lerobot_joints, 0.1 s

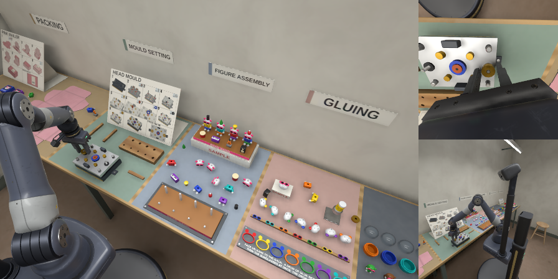R joints -40 45 82 0 53 -157, 435 312 872, 0 0 -100, -28 96 0, 37. Torso joints 491. Base. Camera 48 -525 1736, 61 29 -74, 43 -90 0
{"j1.pos": -39.7, "j2.pos": 45.3, "j3.pos": 82.0, "j4.pos": 0.1, "j5.pos": 52.6, "j6.pos": -156.7, "grip.pos": 33, "t1.pos": 491.1, "forward.pos": 0.0, "left.pos": 0.0, "turn_left.pos": 0.0}

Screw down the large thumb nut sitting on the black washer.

{"j1.pos": -39.7, "j2.pos": 45.3, "j3.pos": 81.8, "j4.pos": 0.1, "j5.pos": 52.8, "j6.pos": -164.7, "grip.pos": 0, "t1.pos": 491.1, "forward.pos": 0.0, "left.pos": 0.0, "turn_left.pos": 0.0}
